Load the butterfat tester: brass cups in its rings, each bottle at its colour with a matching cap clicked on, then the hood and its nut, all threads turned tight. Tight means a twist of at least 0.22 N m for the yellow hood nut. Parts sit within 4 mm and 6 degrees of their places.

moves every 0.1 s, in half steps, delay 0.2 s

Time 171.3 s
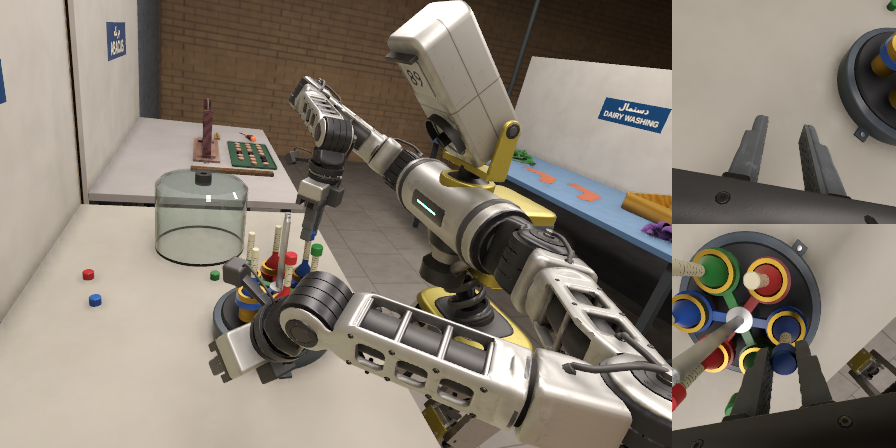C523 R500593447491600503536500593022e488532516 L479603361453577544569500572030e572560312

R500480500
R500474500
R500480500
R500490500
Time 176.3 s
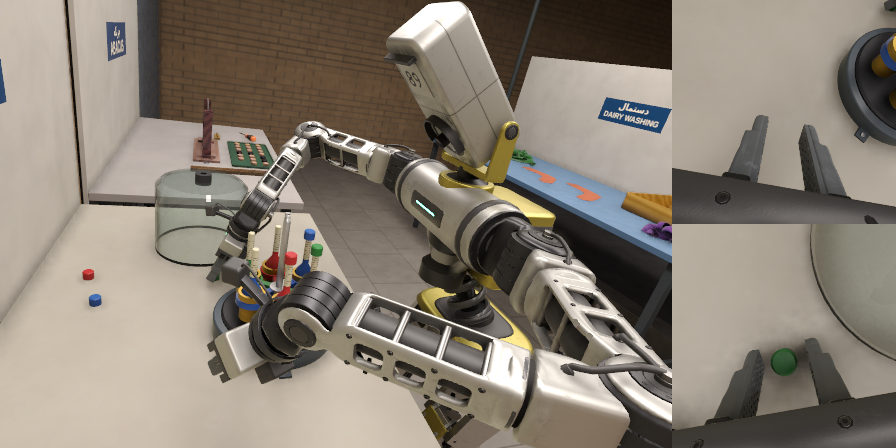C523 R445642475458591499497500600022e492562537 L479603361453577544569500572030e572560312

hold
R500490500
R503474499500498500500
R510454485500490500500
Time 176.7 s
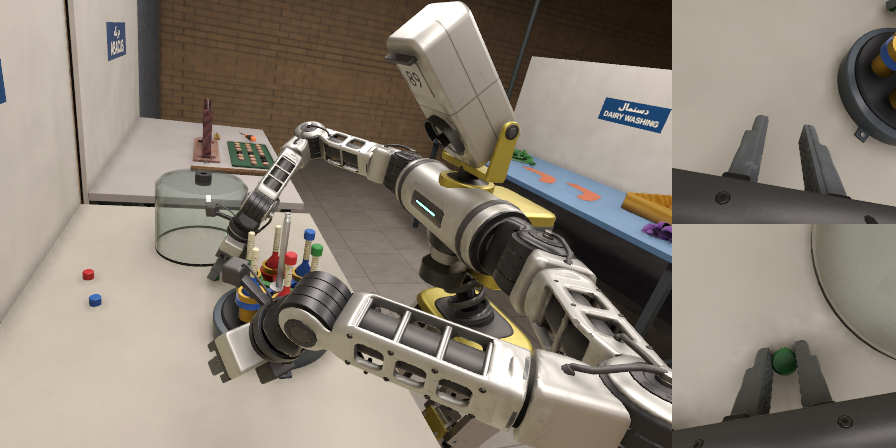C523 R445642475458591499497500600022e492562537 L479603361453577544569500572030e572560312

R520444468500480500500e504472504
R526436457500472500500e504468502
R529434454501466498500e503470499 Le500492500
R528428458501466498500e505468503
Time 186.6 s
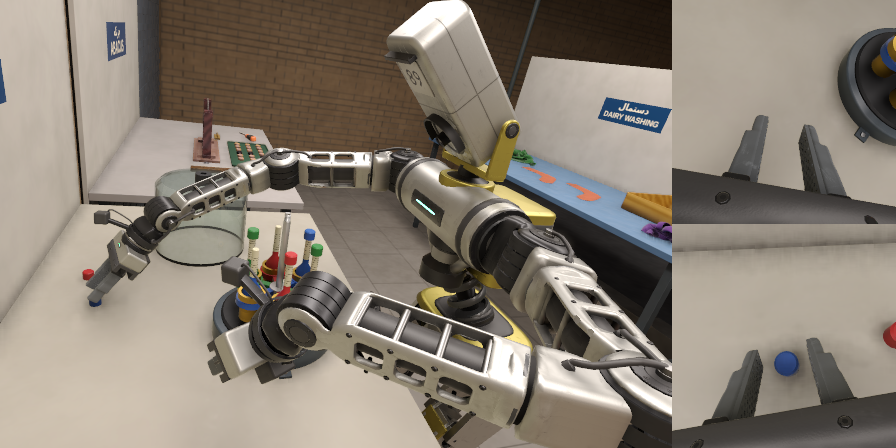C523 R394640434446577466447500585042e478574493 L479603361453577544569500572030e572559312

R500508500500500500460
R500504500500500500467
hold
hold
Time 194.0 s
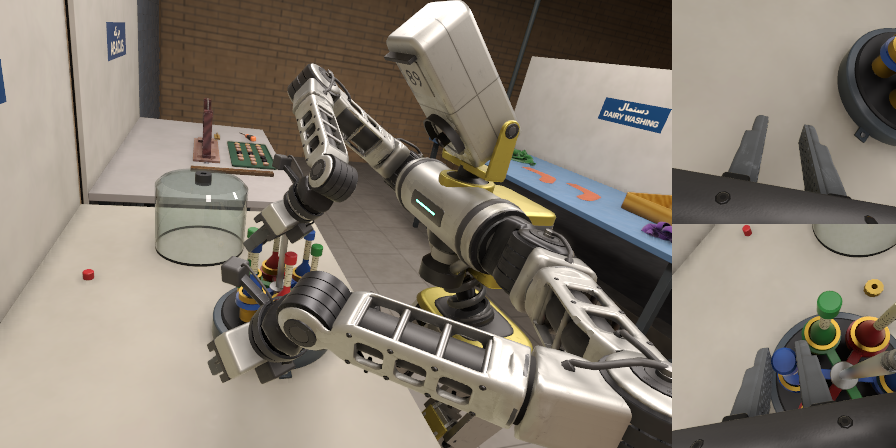C523 R475591423443577531548500588022e491524472 L479603361453577544569500572030e572559312

hold
hold
hold
hold
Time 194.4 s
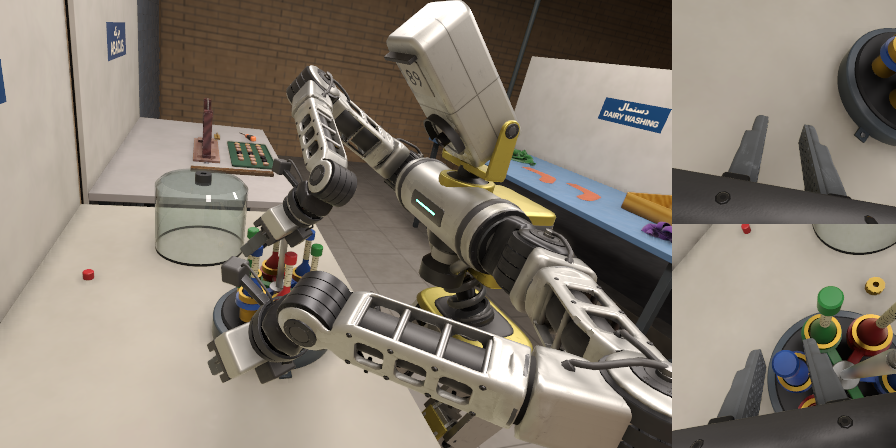C523 R475592423443577531548500588036e491524472 L479603361453577544569500572030e572559312

hold
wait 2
R500484500
R497468501
R485464504
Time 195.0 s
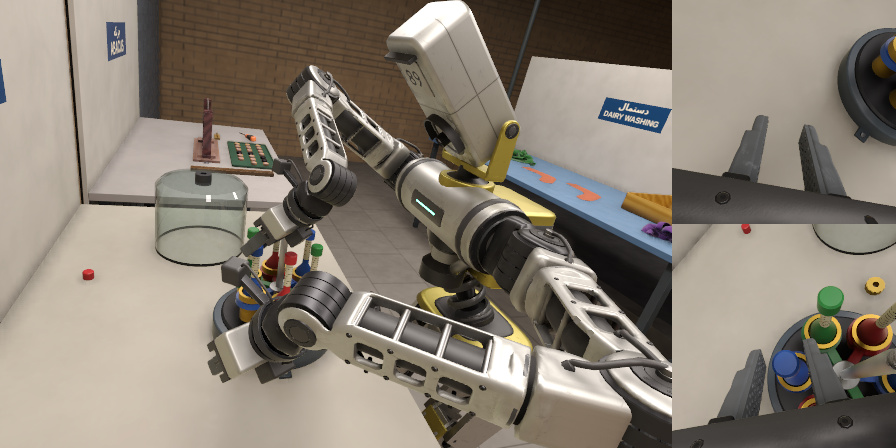C523 R476592423443577531548500588036e491524472 L479603361453577544569500572030e572559312

R467470508500498500500
R437488516500494500500
R410506525502492501506
R400522531501490503500
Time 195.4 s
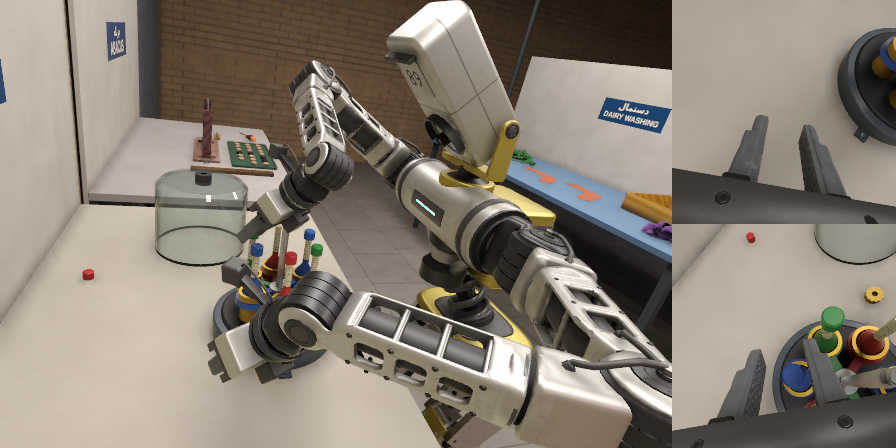C523 R470584424443577530546500589036e491522478 L479603361453577544569500572030e572559312

R400530531500488504500e482522540
R404540533501486503500e481526538
R405546534501484503500e480532537
R409554535502482505500e480536537
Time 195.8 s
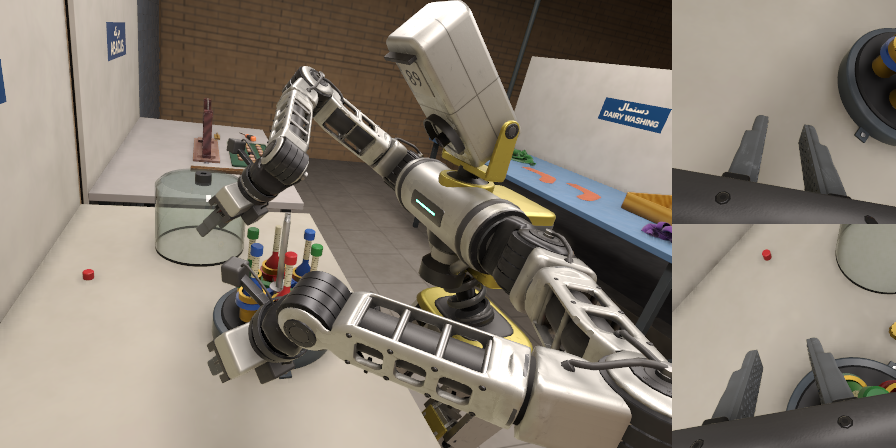C523 R449590431440575526539500592042e486527486 L479603361453577544569500572030e572559312

R412556534501482507500e482538536
R414558534501480507500e484540532
R416560534502480505500e485542530
R416562534501480507500e482556531
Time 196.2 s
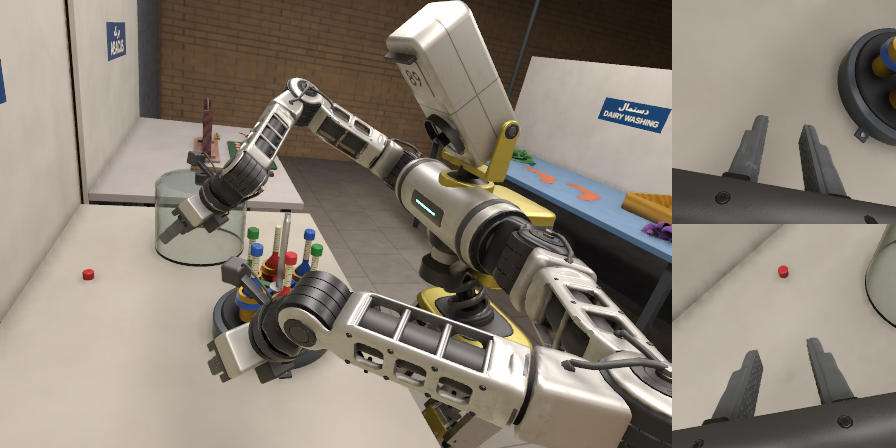C523 R429601438434573519527500596042e482536494 L479603361453577544569500572030e572559312

R413562535499482506500e484562532
R412560534499482506500e487560522
R413556533501484507500e490556511
R412554530501484507500e493568510
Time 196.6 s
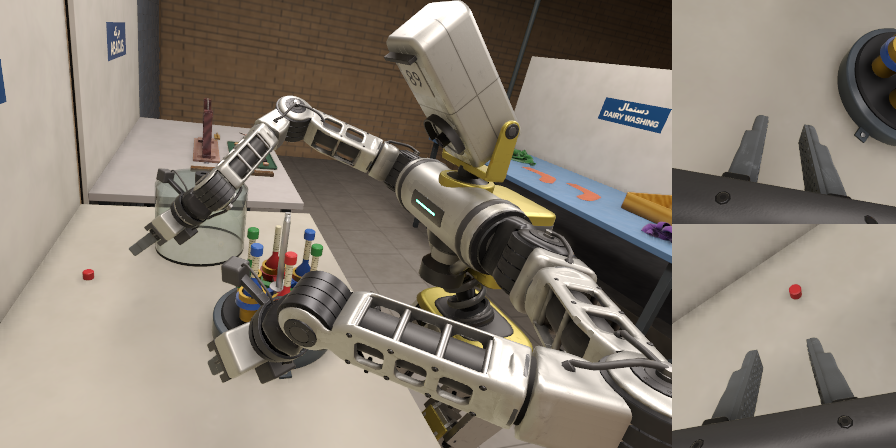C523 R410615446430570510514500599042e479548500 L479603361453577544569500572030e572559312

R410552529499486506500
R410548529499488506500
R417540524498488508500
R436530517497492505500
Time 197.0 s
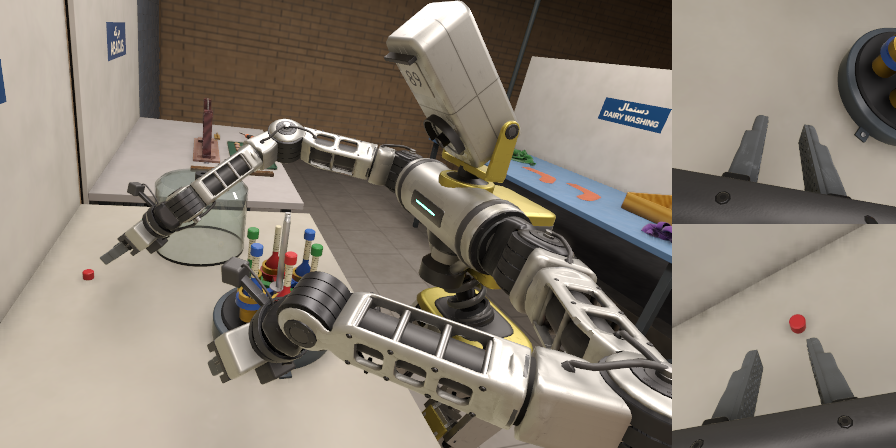C523 R390626453426567503503499600042e477562498 L479603361453577544569500572030e572559312

R457520510498496504500
R479508503
R492502498
hold
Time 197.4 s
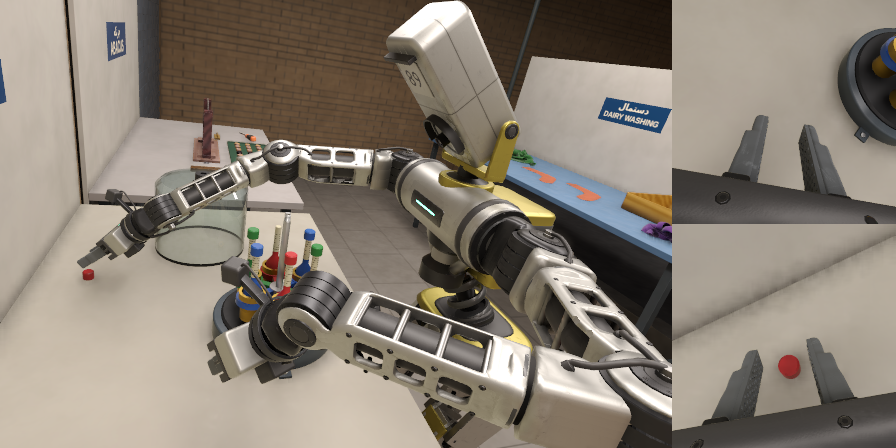C523 R378632457424564498497499600042e478570492 L479603361453577544569500572030e572559312

hold
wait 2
R501500498
hold
hold
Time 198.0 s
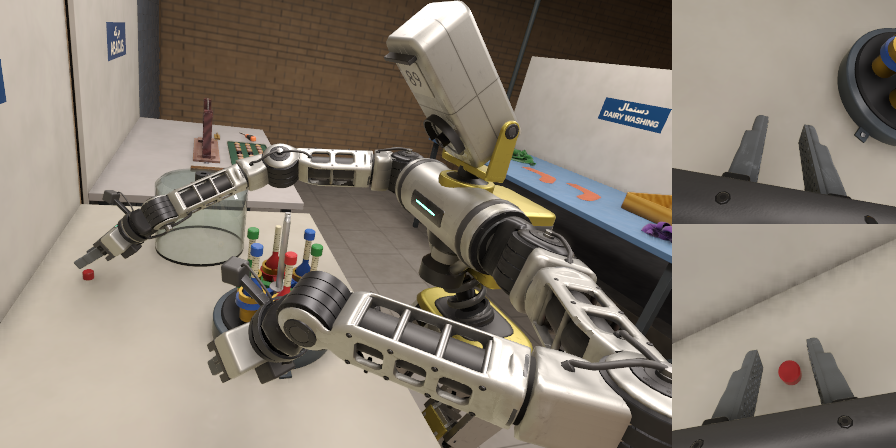C523 R377632457423564498497500600042e478571492 L479603361453577544569500572030e572559312

hold
R501512498
R501526498
R500536500
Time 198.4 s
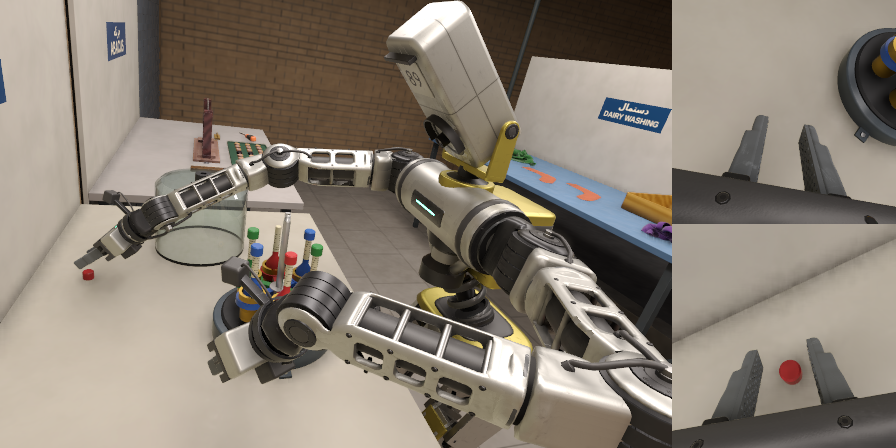C523 R378633457423564498498500600042e478571492 L479603361453577544569500572030e572559312

R500538500
R500528500
R500516500500500500460
R500508500500500500460
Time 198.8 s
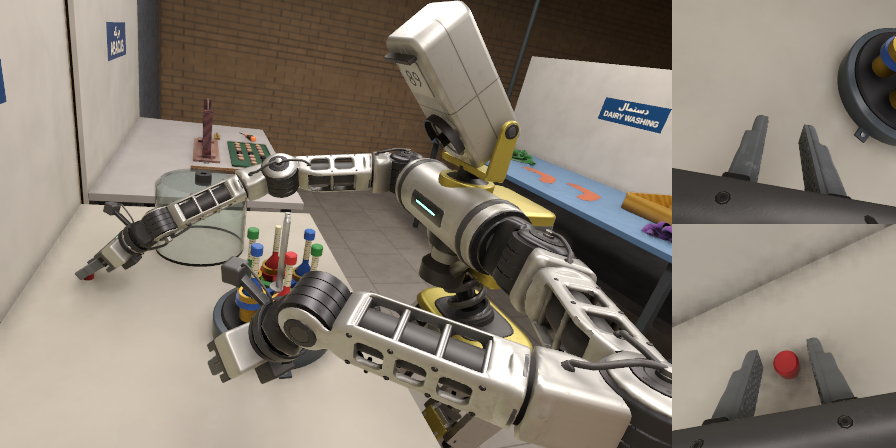C523 R378640457423564498497500600042e479577488 L479603361453577544569500572030e572559312

R500504500500500500460
hold
R500502500
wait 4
R500486500
R504468497500498500500
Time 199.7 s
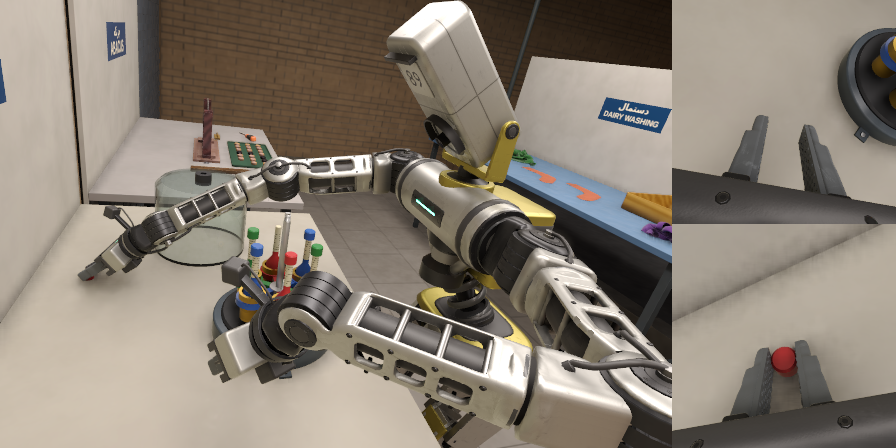C523 R378641457423564498497500600022e479577488 L479603361453577544569500572030e572559312

R521448490500488500500
R545440482500478500500
R565436476500470500500e505422585 Le500502500
R580434473498466499500e514426585
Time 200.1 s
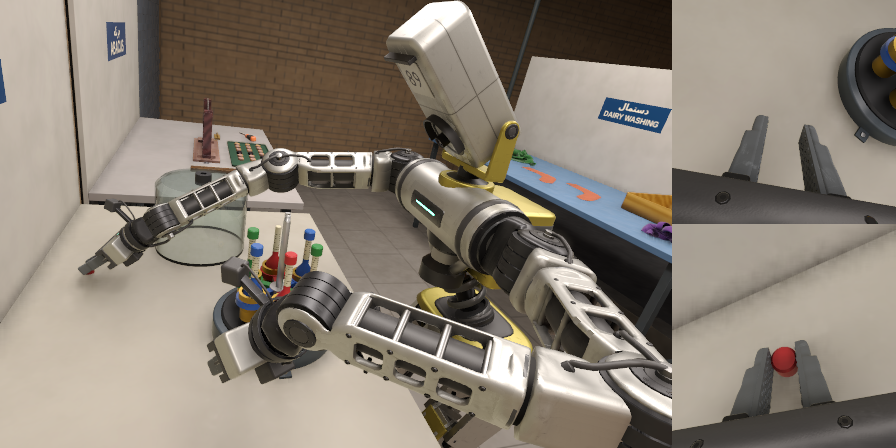C523 R381633455424564494491500600022e478567498 L479603361453577544569500572030e572559312

R587434474498462499500e522434582
R588438479501460498500e528446579
R591438483501462498500e533468581
R592438485500462500500e538470577
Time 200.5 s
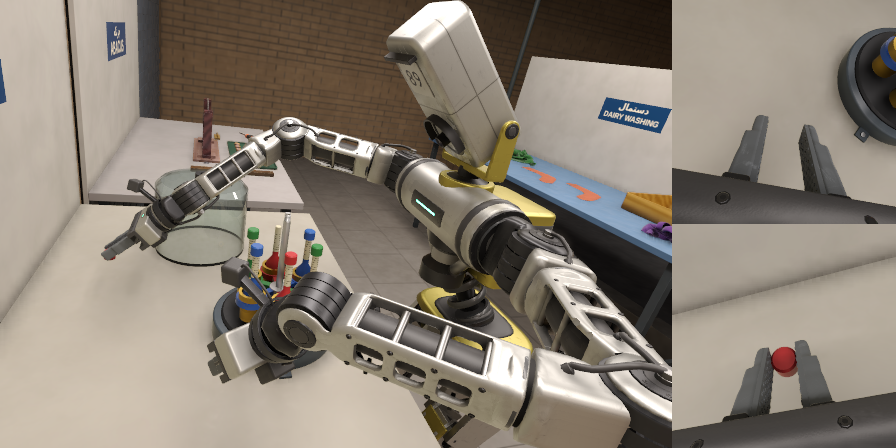C523 R398619450428564474466500594022e482553516 L479603361454577544569500572030e572560312

R592438490500460500500e541466570
R593438492500460500500e544480569
R594440495498462499500
R595442498499462497500
